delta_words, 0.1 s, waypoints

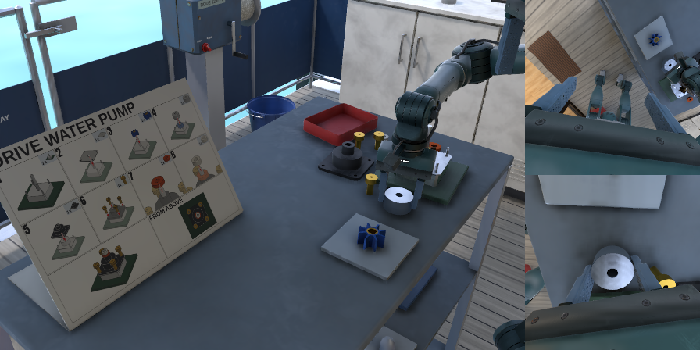R 293 625 911, -1 100 1, -92 -1 38, 59. L 334 242 614, 0 100 0, -9 0 100, 110. Base. Camera 1510, 0 53 85, 100 -1 0

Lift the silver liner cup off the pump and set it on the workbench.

R down 3 open 16 L down 1 B500500500
